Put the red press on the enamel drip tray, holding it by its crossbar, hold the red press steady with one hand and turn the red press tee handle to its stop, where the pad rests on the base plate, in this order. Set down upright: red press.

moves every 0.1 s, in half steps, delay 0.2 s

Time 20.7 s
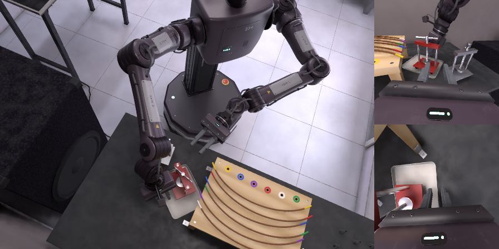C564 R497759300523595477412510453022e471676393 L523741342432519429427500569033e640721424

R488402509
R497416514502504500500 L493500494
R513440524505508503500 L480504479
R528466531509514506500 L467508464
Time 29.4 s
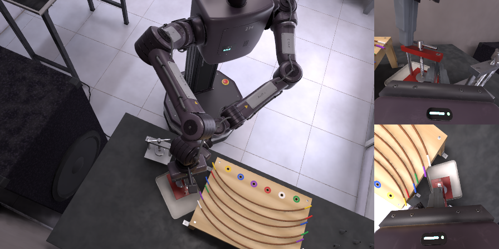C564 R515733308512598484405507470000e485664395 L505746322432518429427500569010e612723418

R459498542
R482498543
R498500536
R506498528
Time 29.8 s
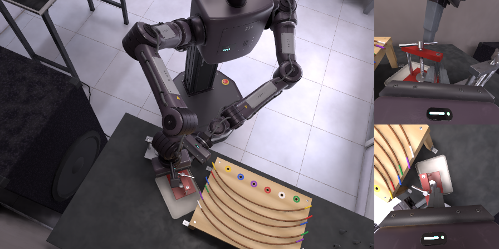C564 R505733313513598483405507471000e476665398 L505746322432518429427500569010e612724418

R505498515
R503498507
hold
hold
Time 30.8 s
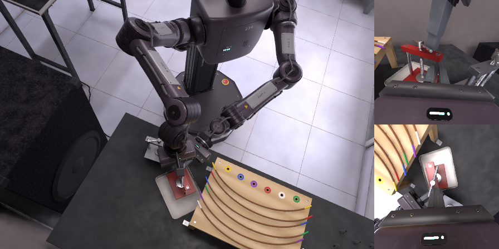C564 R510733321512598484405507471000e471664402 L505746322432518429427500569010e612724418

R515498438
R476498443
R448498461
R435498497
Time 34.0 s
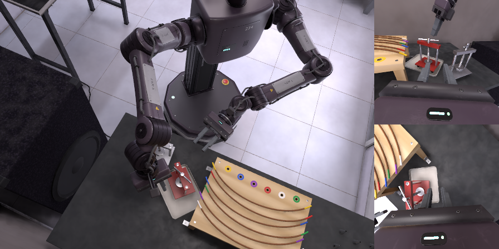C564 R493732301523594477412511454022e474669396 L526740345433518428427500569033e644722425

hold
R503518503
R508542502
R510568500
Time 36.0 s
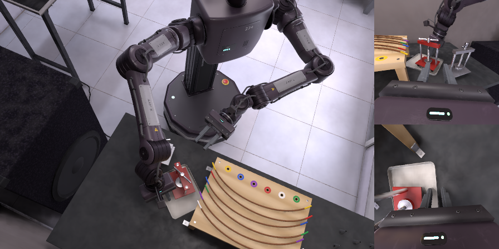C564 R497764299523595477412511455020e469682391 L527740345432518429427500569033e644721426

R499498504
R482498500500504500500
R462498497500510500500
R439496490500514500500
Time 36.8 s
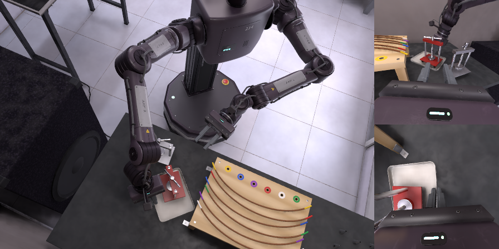C564 R485764296521595475408511463003e468683391 L527740345432519429427500569033e644721426

R455496448500536500500
R478496452500532500500
R496496464498524500500e543526473
R504496484498514500500e524512487
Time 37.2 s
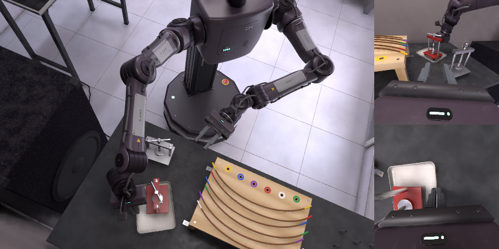C564 R471764287515595471402512486003e474689385 L527740345432519429427500569033e645721426

R502496499e508510494 L499498504
Re505506497
hold
hold
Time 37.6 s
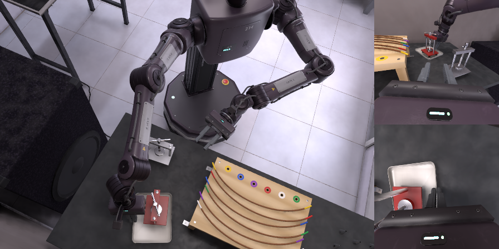C564 R471764282512595470401511497003e480691382 L527740345432518429427500569033e645721426

R501496502499500498519
hold
hold
R501496502498502500500
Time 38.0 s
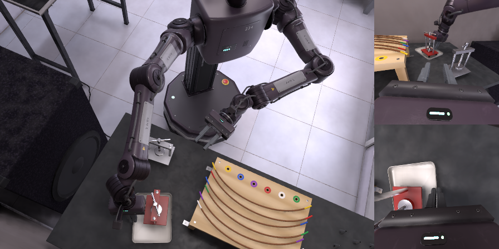C564 R471764282512594470401512497003e480691382 L527740345432518429427500569033e644722426

hold
hold
R500496508
R497476514
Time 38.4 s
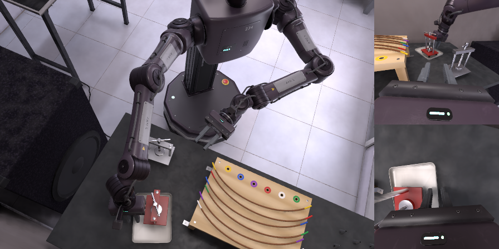C564 R471763281512594469401512497022e480691382 L527740345432518429427500569033e644722426

R493450519500500500538
R491424529e493454519
R490408535
R487400538
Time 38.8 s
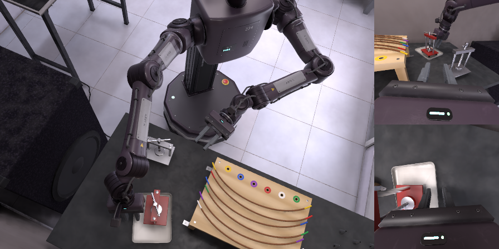C564 R470760283512594469401512498029e478687384 L527740345432519429427500569033e644722426

R487400538 L501498502
R485402538
R485408536
R489426528
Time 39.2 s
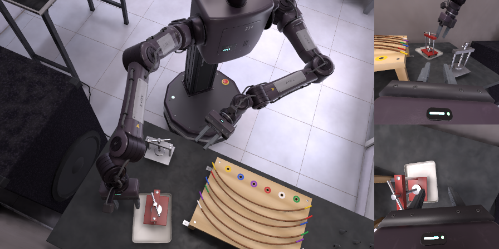C564 R467738290513594468401512497060e475675392 L527740345432518429427500569033e644722426

R493448521 L501498502
R497472512
hold
hold
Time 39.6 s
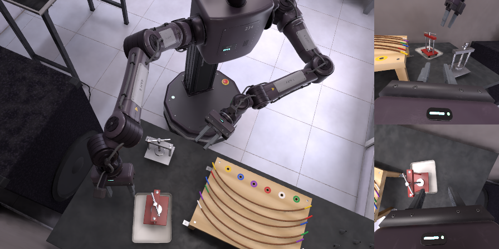C564 R464722296513594469401512497060e477668396 L527740345432518429427500569033e644722426

R501500504
hold
hold
hold
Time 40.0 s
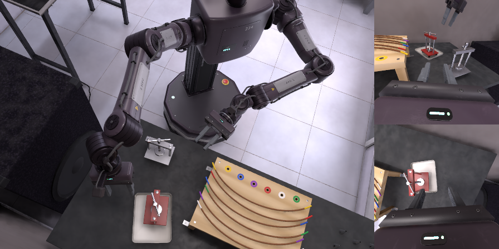C564 R464721296512594469401512498060e477667396 L527740345432519429427500569033e644722426

hold
hold
hold
hold
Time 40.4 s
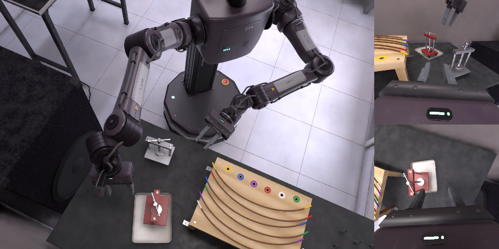C564 R464721296512594469401512498060e477667396 L527740345432518429427500569033e644721426

hold
hold
hold
hold
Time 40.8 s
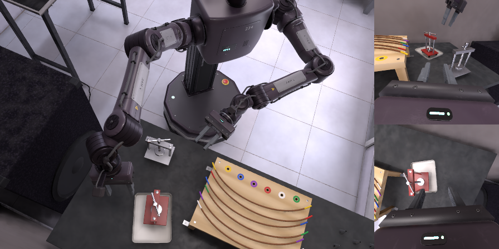C564 R464721296512594469401512498060e477667396 L527740345432518429427500569033e644721426

done
